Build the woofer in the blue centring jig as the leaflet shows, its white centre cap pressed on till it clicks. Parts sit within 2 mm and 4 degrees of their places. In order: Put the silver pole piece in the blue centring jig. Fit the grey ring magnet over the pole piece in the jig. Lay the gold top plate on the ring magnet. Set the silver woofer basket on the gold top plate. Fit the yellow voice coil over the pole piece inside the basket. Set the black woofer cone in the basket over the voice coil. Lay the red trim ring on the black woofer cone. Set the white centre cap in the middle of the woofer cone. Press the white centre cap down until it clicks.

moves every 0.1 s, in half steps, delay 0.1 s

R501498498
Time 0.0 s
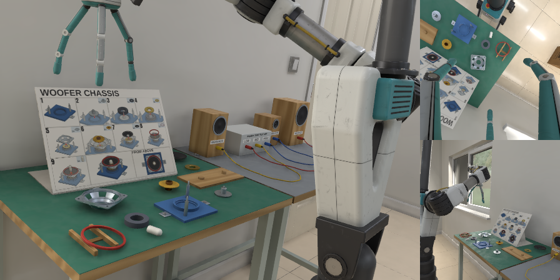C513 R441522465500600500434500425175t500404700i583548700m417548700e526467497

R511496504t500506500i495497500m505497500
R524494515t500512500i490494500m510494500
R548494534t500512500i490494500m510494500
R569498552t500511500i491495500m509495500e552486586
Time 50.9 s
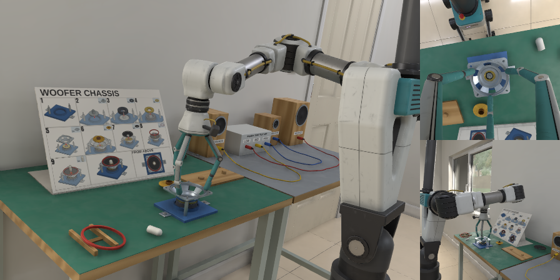C513 R497590496500600500401500487084t500452699i542525699m458525699e561497558

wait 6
Rt500507500i490494499m510494499
Rt500499500i499499500m502499500
Rt500491500i507503500m494503500
Rt500489500i509505500m491505500
Ri510506500m490505500
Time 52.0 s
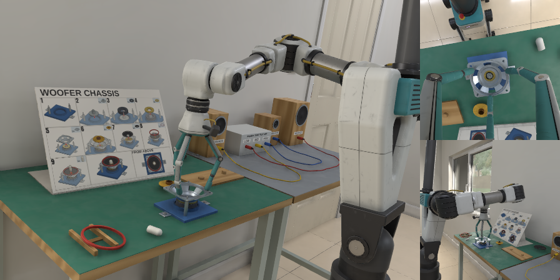C513 R497590496500600500401500487091t500447699i545526699m456526699e561497558

Rt500497500i504503500m495502500
Rm499500500
Rt500502500i499499500m501500500
R499488497t500507500i494496500m506497500
R498476499t500512500i490494500m511494500
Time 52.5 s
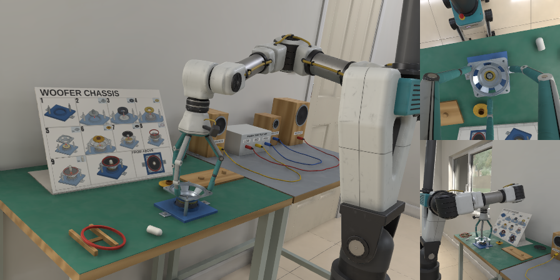C513 R497590496500600500401500487104t500442699i551529699m449529699e561497558

R490470516t500512500i489494500m510494500
R482474538t500512500i490494500m510494500
R467482569t500512500i490494500m510494500
R456490590t500512500i490494500m510494500
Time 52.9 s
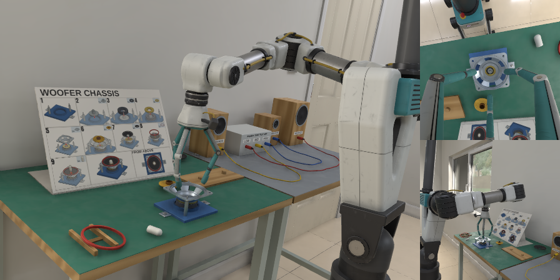C513 R495586500500600500401500487073t500458699i538522699m462522699e562495559

R448498605t500512500i490494500m510494500e519510517
R446506611t500512500i490494500m510494500
R451516604t500505500i490494500m510494500
R456526589t500504500i496498500m504498500
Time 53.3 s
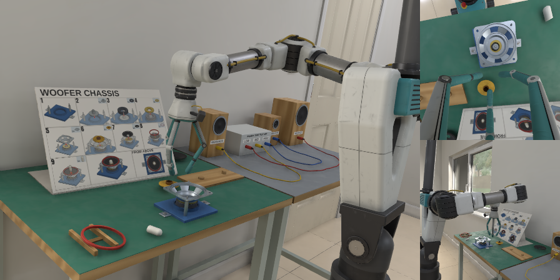C513 R487586517500600500401500487043t500474699i525514699m475514700e565497562

R469532563t500503500i496498500m504498500
R481536536t500505499i496498499m505498499
R493528514t500500501i499500500m501500500
Rt500499500i500500501m500499500
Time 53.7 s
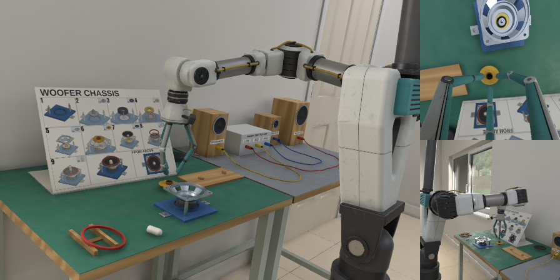C513 R482592528500600500401500487030t500479699i519511699m481511699e565501563

Ri501500501m499500501
hold
Rt500501500
hold
R501502496
R501512496
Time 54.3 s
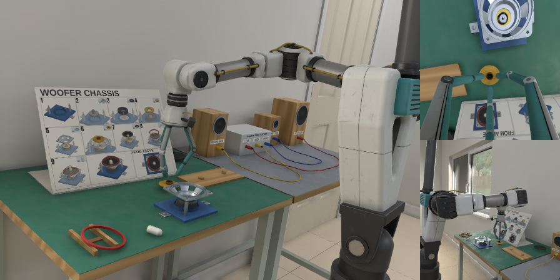C513 R482593528500600500401500487032t500478699i520511700m480511700e565503563

R501524496
R501532498e498514499
R501532498
R501524498
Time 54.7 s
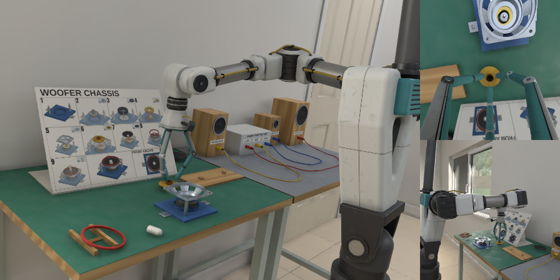C513 R482598528500600500401500487032t500478699i520511700m480511700e565505563

hold
hold
hold
R501500498t500503500i496498499m504498499
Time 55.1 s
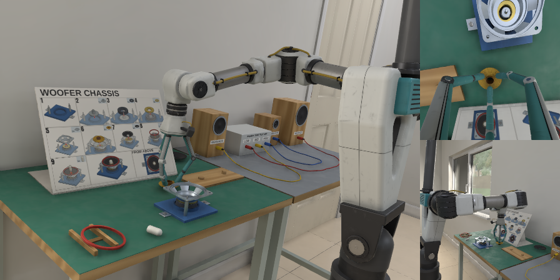C513 R482600528500600500401500487032t500478699i520511700m480511700e564505562

Rt500504501i495497500m505497500
Rt500504500m505497500
Rt500505500i496498500m504498500
Rt500506500i495498500m505497500
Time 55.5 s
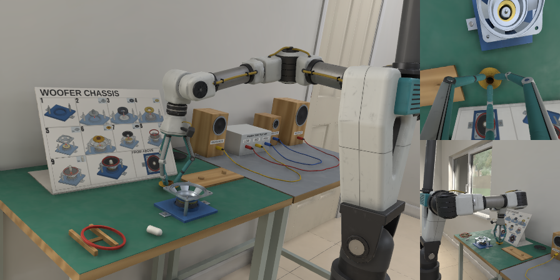C513 R482600528500600500401500487023t500482700i516509700m485509700e565506563

Ri495498500m505498500
Rt500502499i498499499m502499499
Rt500506498i492495497m507496497
hold
R499500496t500506498i493495497
hold
Rt500505498
